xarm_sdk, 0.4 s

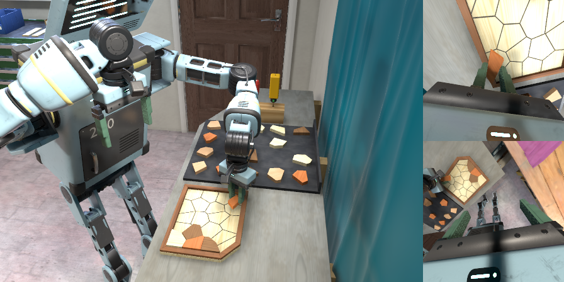R 399 -167 447, 0 0 -100, 0 -100 0, 110. L 490 136 75, -1 0 -100, -100 3 1, 27. Base. Camera 998 -584 877, -54 64 -55, 78 63 -3
right.set_servo_cartesian([398.5, -166.6, 447.2, -179.9, -0.1, -0.1])
right.set_gripper_position(850)
left.set_servo_cartesian([490.1, 135.8, 75.4, 179.6, -0.2, -91.6])
left.set_gripper_position(205)
base.move(0.0, 0.0, 0.0)

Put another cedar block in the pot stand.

right.set_servo_cartesian([398.6, -166.9, 446.8, -179.8, -0.1, -0.1])
left.set_servo_cartesian([537.7, 34.5, 75.0, 180.1, -0.2, -98.4])
left.set_gripper_position(167)
